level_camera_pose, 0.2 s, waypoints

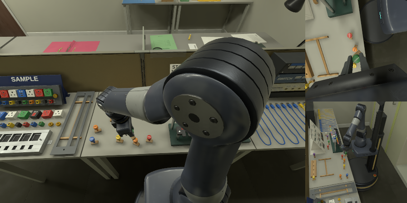R -94 545 286, 16 99 3, 16 0 -99, 22. Head -3 50. Camera 717, 0 77 64, 100 0 0
R477636322516599503516500401022 E500500

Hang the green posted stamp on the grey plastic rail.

R491633322517599498489500401000 E499500
